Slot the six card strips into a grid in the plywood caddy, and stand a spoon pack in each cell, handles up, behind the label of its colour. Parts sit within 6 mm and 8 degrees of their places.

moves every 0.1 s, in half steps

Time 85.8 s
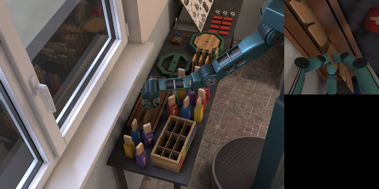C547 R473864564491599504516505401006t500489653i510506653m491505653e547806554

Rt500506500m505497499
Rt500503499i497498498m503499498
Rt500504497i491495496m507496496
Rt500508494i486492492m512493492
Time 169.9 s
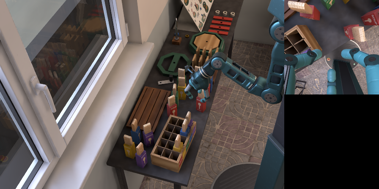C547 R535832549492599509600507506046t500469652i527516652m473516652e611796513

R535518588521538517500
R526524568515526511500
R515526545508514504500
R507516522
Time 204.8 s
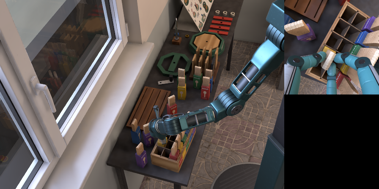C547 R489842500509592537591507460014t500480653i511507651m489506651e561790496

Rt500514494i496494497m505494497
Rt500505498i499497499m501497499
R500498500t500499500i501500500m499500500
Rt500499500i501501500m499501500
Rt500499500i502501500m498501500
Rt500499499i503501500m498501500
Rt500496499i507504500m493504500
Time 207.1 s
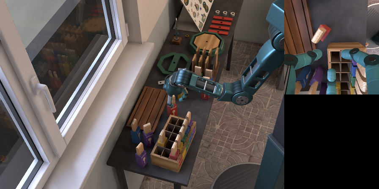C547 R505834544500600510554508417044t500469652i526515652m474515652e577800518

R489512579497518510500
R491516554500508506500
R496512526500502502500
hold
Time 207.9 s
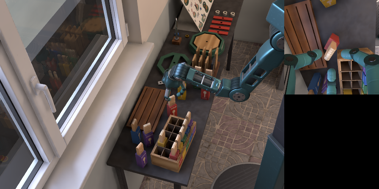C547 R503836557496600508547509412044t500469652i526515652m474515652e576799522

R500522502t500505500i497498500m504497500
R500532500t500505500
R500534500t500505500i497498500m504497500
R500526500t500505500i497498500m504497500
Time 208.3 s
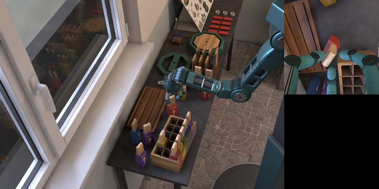C547 R503843557496600508547509412034t500476652i523513652m478512653e577800522

R500516502502500502500t500505500i497498500m504497500
Rt500505500i497498500m504497500
R502502500500500500500t500505500i497498500m505497500
Rt500500499i497498501m501500500
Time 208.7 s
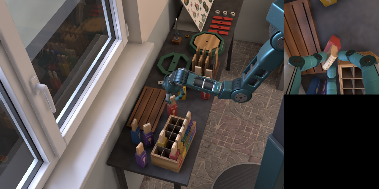C547 R503844557495599509547510412025t500481653i520511652m482510653e578800522

R500500500t500499499i496498500
Rt500506498i495497498m507496497
Rt500512496i491494495m513492494
Rt500516494i486492492m517490491
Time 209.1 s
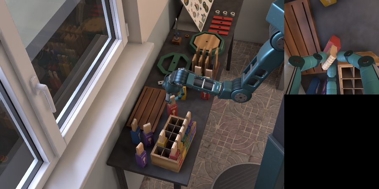C547 R503844557495599509547510412020t500481653i517510652m486508652e578800522

Rt500515493m514492492
Ri490494494
Ri492494495m511493493
R500496500i492494495m511492493
R500476500i493494495m511492493
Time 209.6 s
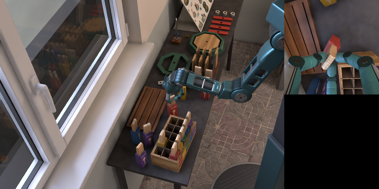C547 R503844557495599509547510412017t500480653i514508650m487508651e578800522

R500450500500498500500i493494495m510492493
R500418500500494500500i493493495m510491493
R500394500500490500500i493493496m510491494
R500380500500486500500i493493496m510491494
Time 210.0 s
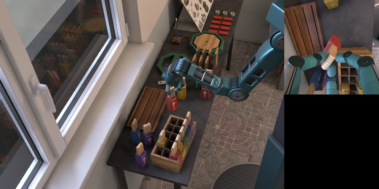C547 R503826557494599509551511415017t500480653i514508650m487508651e575799523

R498376496500482500500i494493496m509491494
R497380478500480498500i494492496m509490494
R493390455500478498500i494492496m509490494
R489420423500478498500i494492496m509490494
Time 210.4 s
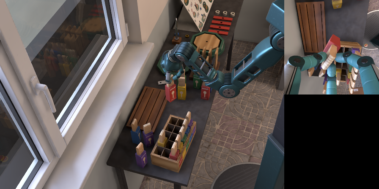C547 R502802551493599508563511423017t500480653i514508650m487507651e565794524

R484450395500476498500i495492496m508489494
R481478379500476498500i495491496m508489494
R481492377498476500500i495491496m508489494
R482500375498476500500i495491497m508489494
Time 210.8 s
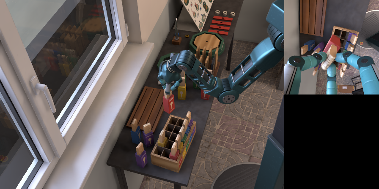C547 R499798526492599507575511435017t500480653i514508650m487508651e560792514

R481500377498476500500i496491497m508489494
R481500379498478500500t500516492i496491496m507489494
R481502381498478500500i496491496m507489494
R483510381498480500500i497491496m507488494
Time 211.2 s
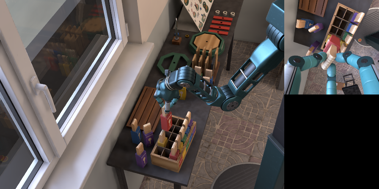C547 R495798501492600506585510448017t500480653i514508650m487508651e559790502

R485520389498482500500i497491496m507488494
R489546419498486500500i497491496m507488494
R495568456498488500500i497491497m506488494
R499570484i498491497m506488494
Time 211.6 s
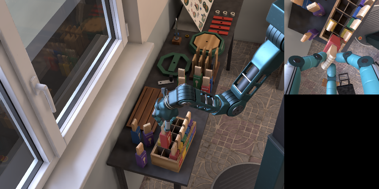C547 R493809485492600505590509457017t500480652i514508650m487508651e562790496

R500552498500496502500i498491497m506488494
R500528502i498491497m506488494
Ri498490497m506488494
R500500500i498490497m506488494
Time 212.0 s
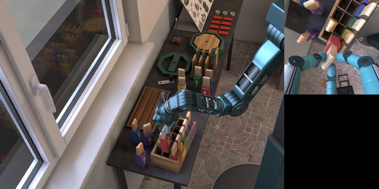C547 R493814486491600505590510458017t500480652i514508650m487508651e566793497

R500500500i498491498m506488495
R500500500498500500500i498491498m506488495
R502502502498498500500t500517492i498490497m506488495
R502506502496496500500i498490497m506488495
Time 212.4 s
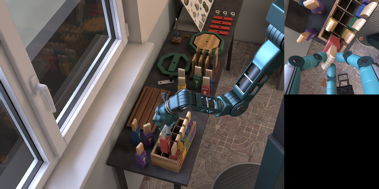C547 R493815486491600503590509458017t500481652i514508650m487508651e566793498

R502514502i498490497m506488495
R502520500498498500500i498490497m506488495
R502526500i498490497m506488495
R500526500i498490497m506488495
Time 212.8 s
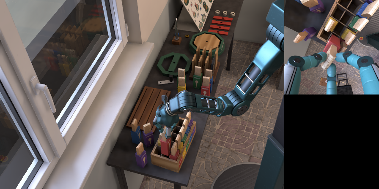C547 R493819486491600502591509459017t500481652i514508650m487508651e568794499

R500520500i498490497m506488495
R500514500i498490497m506488495
Ri498490497m506488495
Ri498490497m506488495
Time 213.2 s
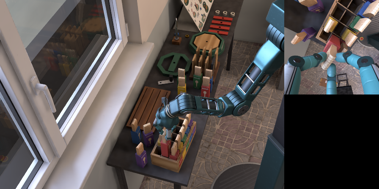C547 R493822486491600502591509459017t500481652i514508650m487508651e569795499

Ri498490497m506488495
Ri498490497m506488495
Ri498490497m506488495
R500502502i498490497m506488495
R502504504i498490497m506488494
R502506504i498490497m506488494
R500508502i498490497m506488494
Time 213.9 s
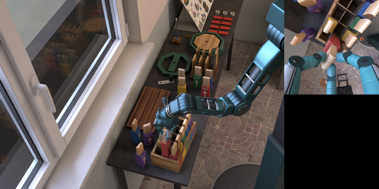C547 R493823486491600502591509459017t500481652i514508650m487508651e569795500

R500510500i498490497m506488495
R500510500i498490497m506488495
Ri498490497m506488495
Ri498490497m506488495
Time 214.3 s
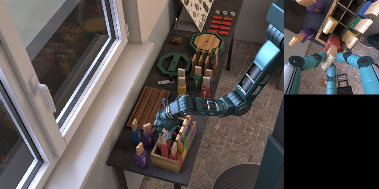C547 R493824486491600502591509459017t500481652i514508650m487508651e570796500

Ri498491497m506488495
Rt500517491i498491497m506488495
R500502500i498491497m506488495
R500512500i498490498m506488495
R500524500i498490498m506488495
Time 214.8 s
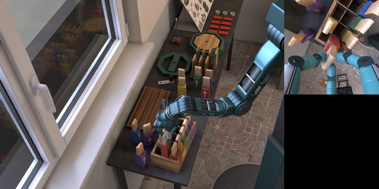C547 R493826486491600502591509459017t500481652i515508651m487508651e570796500

R500540500500498500500i498490497m506488495
R502552500i498490497m506488495
R502558500i498490497m506488495
R500556498i498490497m506488495
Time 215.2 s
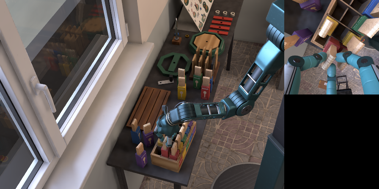C547 R493837486492600502591508460017t500481652i514508651m487508651e573797501

R500542498502500500500i498490497m506488495
R500524500i498490497m506488495
R500510500500500500500i498490497m506488495
Ri498490497m506488495
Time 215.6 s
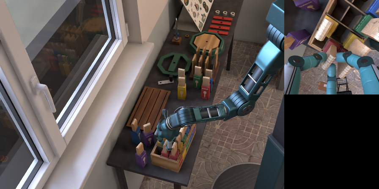C547 R493841486492600503591508460017t500481652i514508651m487508651e574798502

Ri498490497m506488495
Ri498490497m506488495
Rt500513494i498495498m506493496
Rt500504498i500498499m502497499
R500498500t500499500i501500500m499500500
Rt500499500i501501500m499501500
Rt500499500i502501500m498501500
Rt500499499i503501500m498501500
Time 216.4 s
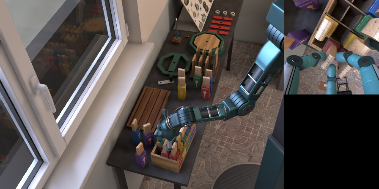C547 R493841486492600502591508460022t500478653i516509651m485508651e574798502

Rt500495499i506503500m493504500
Rt500490499i510506501m489506500
Rt500493501i508505502m490506501
Rt500497501
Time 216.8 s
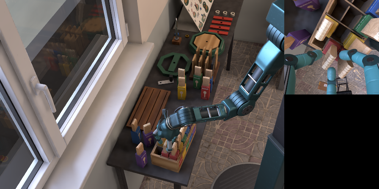C547 R493841486492600502591508460041t500469652i524514652m476514652e574798502

R500498500
R500488500
R500472500
R496446500500504500500
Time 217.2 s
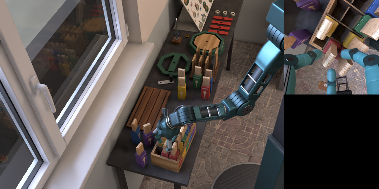C547 R493839486492600502591509460044t500469653i526515652m474515652e573798501

R488428499500506500500
R452440501500512500500
R418466503502516498500
R404488502502518498500
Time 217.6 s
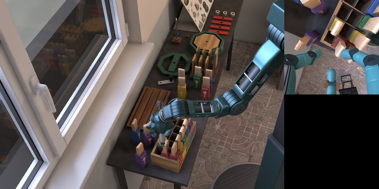C547 R484827486492600503588508453044t500469653i526515652m474515652e563791498

R410498503502516500500
R422504501500514502500
R436508502500512502500
R452522501500510502500
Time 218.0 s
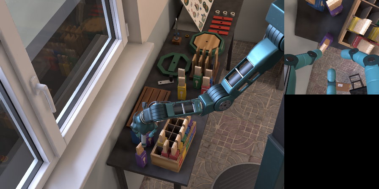C547 R467828486493600505583508444044t500469653i526515652m473515652e548778495

R468534500502508502500
R484542499
R494540500500502502500
R500526500
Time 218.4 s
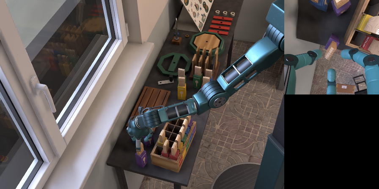C547 R462836486493600506580509441044t500469653i526515652m473515652e543772494

hold
hold
hold
R500510500t500504500i498499500m502499500
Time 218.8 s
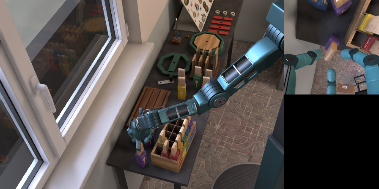C547 R463837487492600505580509441044t500469653i526515652m473515652e543773494

R500522498502502500500t500506500i496497500m504498500
R500530498t500506500
R500532498t500506500i496497500m504498500
R500526500t500506500i496497500m504498500
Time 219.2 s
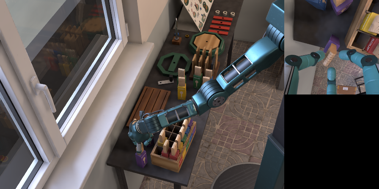C547 R463842486493600506580510440033t500476653i522513653m477513652e542770493

R500516500t500506500i496497500m504498500
Rt500506500i495497500m504498500
R500502500t500501500i498499500m504498500
Rt500504498i496498498m503498499
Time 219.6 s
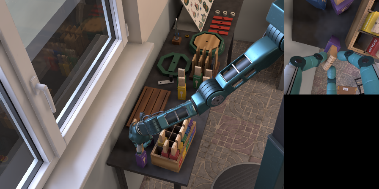C547 R463844486492600506580510440025t500481654i519511653m481511653e541769492

Rt500509496i490494495m509495496
Rt500514493i485491491m514492492
Rt500515493i485491492m515492492
Rm511494494
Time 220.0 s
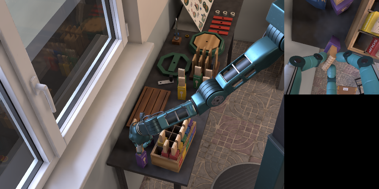C547 R463845486492600506580510440019t500481653i515509651m485509650e541769492

Ri488492494m509494495
Ri488492494m509494495
Ri488492493m509494495
R500496500i489492493m509494495
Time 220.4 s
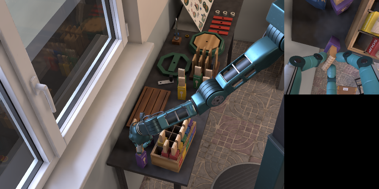C547 R463845486493600506580510440019t500481653i515509651m485509650e541769492

R500482500i489491493m508494495
R500462500i489491494m508493496
R500434500500498500500i489491494m508493496
R502408500i489491494m508493496
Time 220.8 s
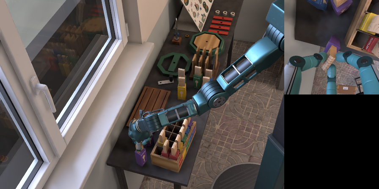C547 R463837486492600506580510441019t500481653i515509651m485508651e543772493

R500388500500496500500i490490493m508493495
R502378502500494500500i490490493m507493495
R510374509500492500500i490490493m507493495
R521382517500492498500i490490493m507492495
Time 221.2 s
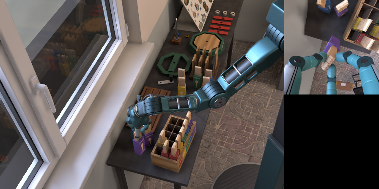C547 R463813487491599506582510444018t500481653i515509651m485508650e544773494

R540406534500494498500i490489494m507492496
R557434550500494498500i491489494m506492496
R574466565500494498500i491489494m506492496
R584486571500492498500t500516492i491489493m506492496
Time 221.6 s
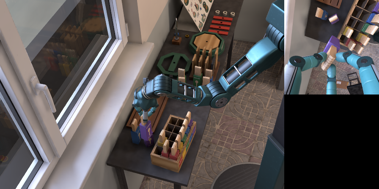C547 R474798496491599505585510448018t500481653i515509651m485508651e547779498

R589498578500492498500i491488493m506492496
R593500580500492498500i491488493m506492496
R595502582500494498500i491488493m505492496
R597504584500494498500i492488493m505492496
